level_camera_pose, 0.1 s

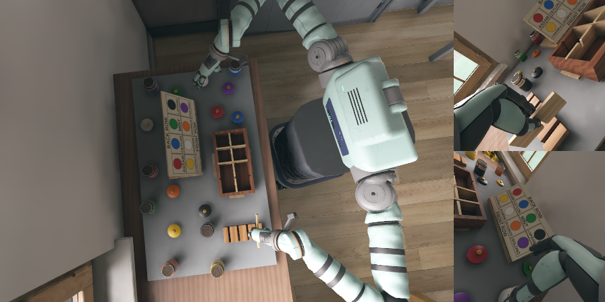R -65 937 397, 0 100 0, -81 0 -58, 81, tips 13 -10 103, 18 89 104, 3 90 105. L 107 1010 -144, 0 100 0, 100 0 0, 1, tips 13 -32 104, 18 -45 105, 3 -45 105. Base. Camera 1105, 0 99 14, 100 0 0
R484734349500600500419500442081t500500500i500500500m500500500 L527752214500600500600500500001t500500500i500500500m500500500 B500500500

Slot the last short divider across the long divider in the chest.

L523745222500600500596500472000t501490497i499508497m500505498
